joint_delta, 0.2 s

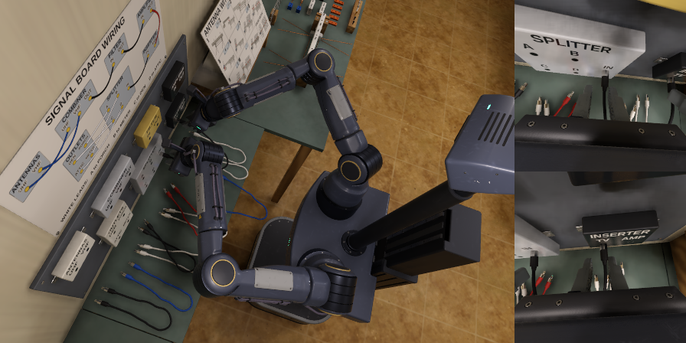R joints 31 56 69 89 -97 66 56, 641 -170 992, 58 -1 -81, -1 -100 0, 24. L joints 8 68 67 80 -103 69 72, 638 -28 985, 59 -13 -80, -2 -99 15, 24. Torso joints 507. Base. Camera 371 384 1985, 0 -43 -91, -94 -31 15

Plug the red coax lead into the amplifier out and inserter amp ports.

R492472505569504518568500 L529459513580510541525500 B500500500
